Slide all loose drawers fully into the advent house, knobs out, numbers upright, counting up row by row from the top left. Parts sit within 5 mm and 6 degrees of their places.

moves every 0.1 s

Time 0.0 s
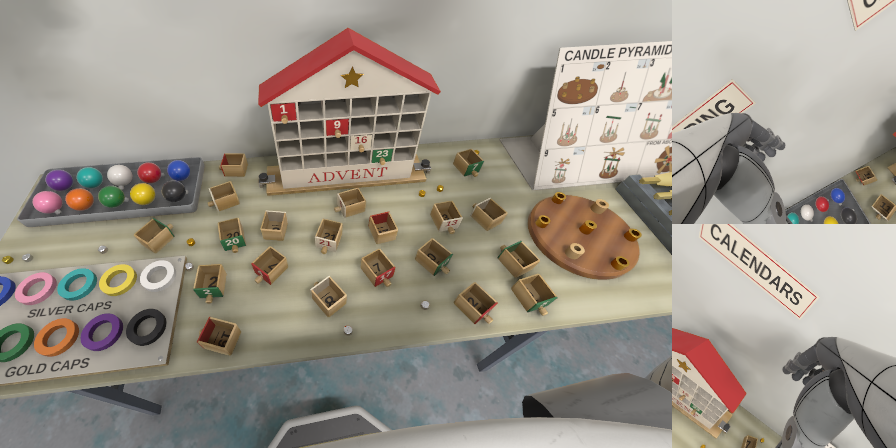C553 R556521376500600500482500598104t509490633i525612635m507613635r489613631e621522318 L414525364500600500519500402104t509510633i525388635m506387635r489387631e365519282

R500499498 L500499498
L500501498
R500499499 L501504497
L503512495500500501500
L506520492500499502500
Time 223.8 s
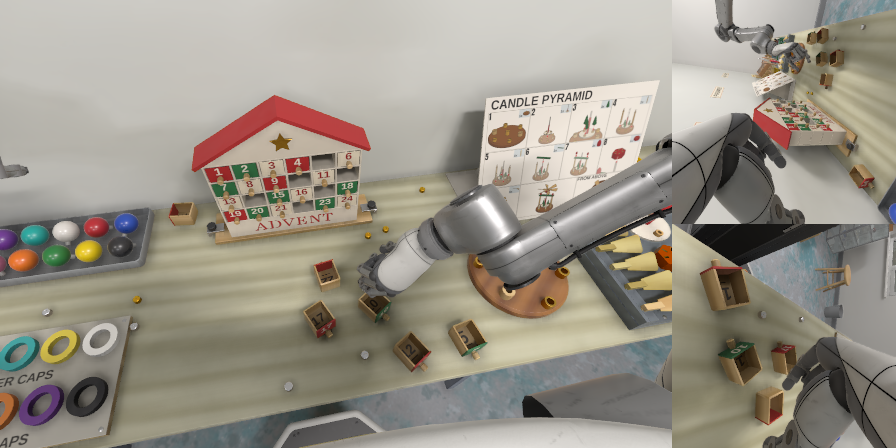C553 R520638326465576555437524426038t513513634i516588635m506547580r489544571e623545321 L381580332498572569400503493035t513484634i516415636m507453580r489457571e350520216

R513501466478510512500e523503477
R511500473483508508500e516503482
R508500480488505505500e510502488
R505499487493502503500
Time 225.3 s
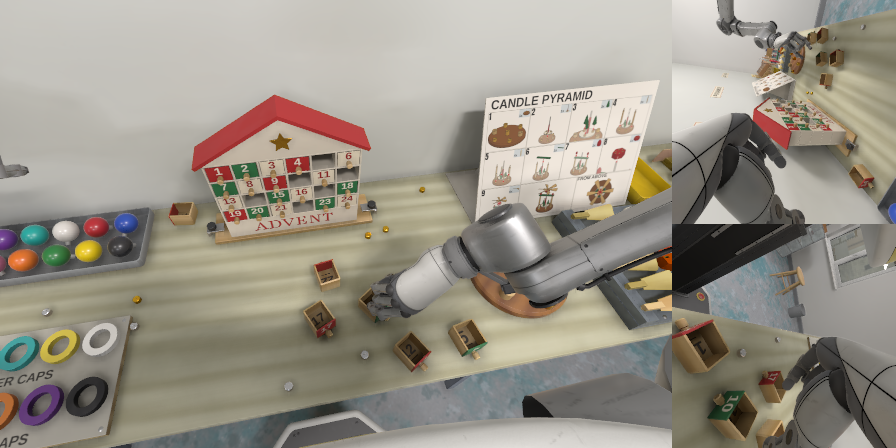C553 R524639315461583540428500430038t513513634i516588635m506547580r489544571e631548312 L381580332497572569400503493035t513484634i516415636m507453580r489457571e350520216

R500523499
R501529500i500498500
R501531500t501504500i500495500
R501528499t501507500i500491500
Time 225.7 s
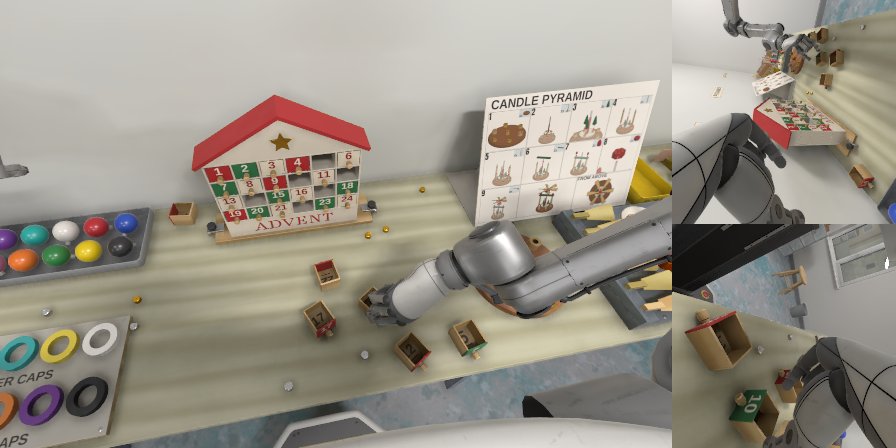C553 R524650315461583540428500430036t513514634i517586635m506547580r489544571e631558312 L381580332497572569400503493035t513484634i516415636m507453580r489457571e350520216

R500521498t502510500i500490500
R500515499t502508500i500490500
R501508499t501507500i500496500
Rt499499500
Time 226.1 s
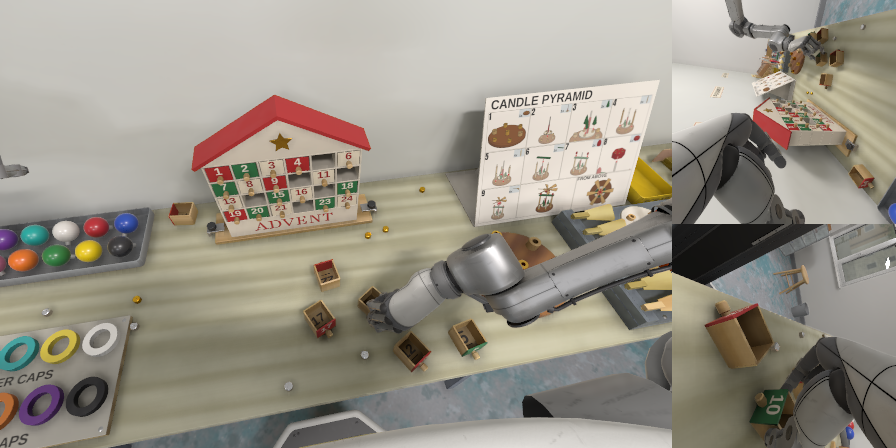C553 R523657315461583540429500430025t514521634i516578636m507547580r489544571e630565312 L381580332497572569400503493035t513484634i516415636m507453580r489457571e350520216

Rt500505499i501492498m500500497r500500498
Rt500510498i502486497r500500497
Rt500512498i501488497m500500496r500500497
Rt501515497i501486497m500500497r500500497
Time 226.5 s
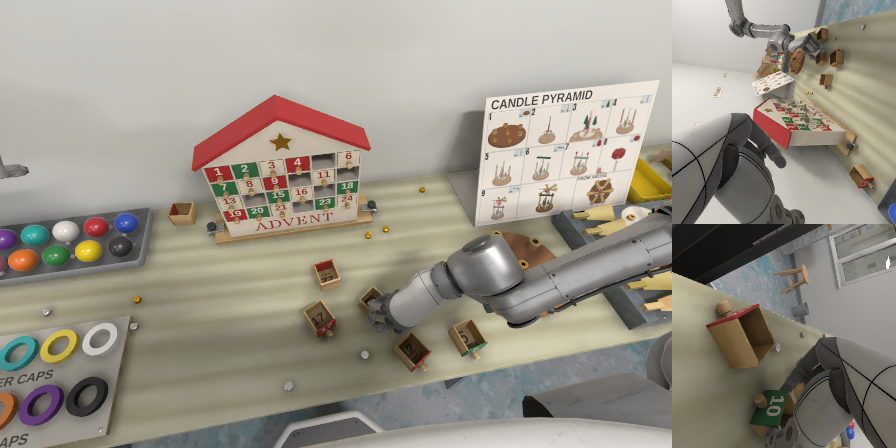C553 R524657315461583540428500430025t514521634i517576635m507547577r489544569e630565312 L381580332497572569400503493035t513484634i516415636m507453580r489457571e350520216

Rt501515497m500500497r500500497
Rt501515498m500500497r500500497
Rt501514498m500500497r500501497
Rt501514497m500500497r500501497
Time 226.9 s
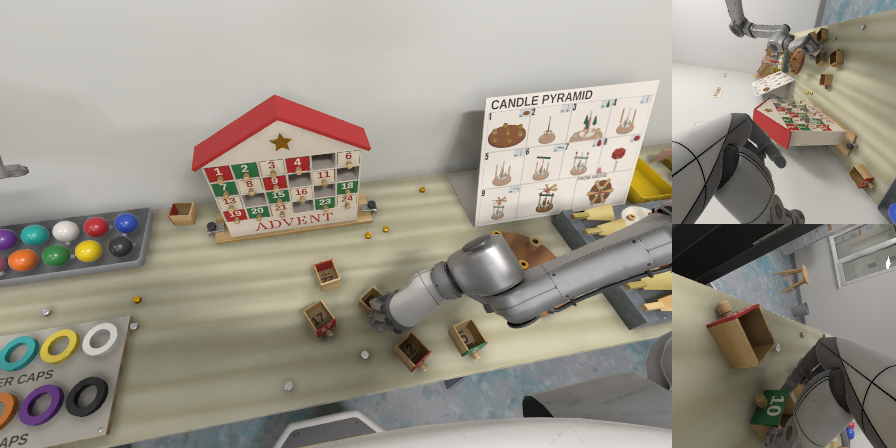C553 R524657315461583540428500430025t514521634i516577635m507547573r489544565e630565312 L381580332497572569400503493035t513484634i516415636m507453580r489457571e350520216

R501498499t501514497m500500497r500501497
R501493500t501514497m500500497r500501497
R500486500t501514497m500501497
R498476501499501500500t501514498r500501498
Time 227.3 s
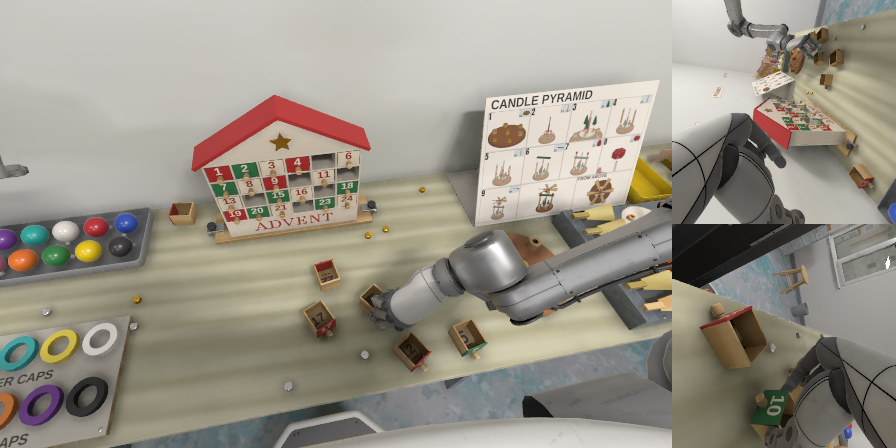C553 R524654315461583540428500430025t514521634i516577635m507548569r489545561e630562312 L381580332497572569400503493035t513484634i516415636m507453580r489457571e350520216

R495468504499502500500t500514498r500501499
R489466509499504499500t500514498m500501499
R483468515498506499500t500514497
R475472522497508498500t500514497
